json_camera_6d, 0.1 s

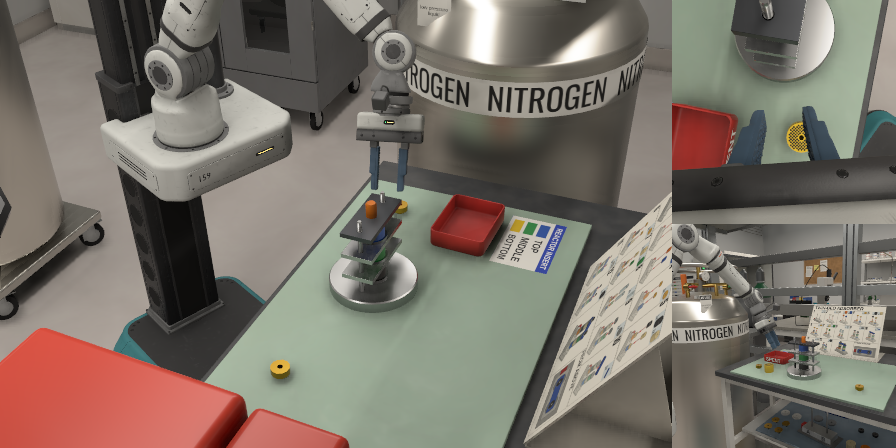R 90 -70 1442, -4 99 17, -98 -7 19, 34. Base. Camera 900, -5 -82 -57
{"arm": {"position": [0.090, -0.070, 1.442], "rotation": [-0.196, 0.155, -0.968, -0.980, -0.074, 0.186], "gripper": 0.034}, "base": [0.000, 0.000, 0.000]}

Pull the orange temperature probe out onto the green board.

{"arm": {"position": [0.080, -0.074, 1.401], "rotation": [-0.188, -0.007, -0.982, -0.980, -0.072, 0.188], "gripper": 0.034}, "base": [0.000, 0.000, -0.001]}
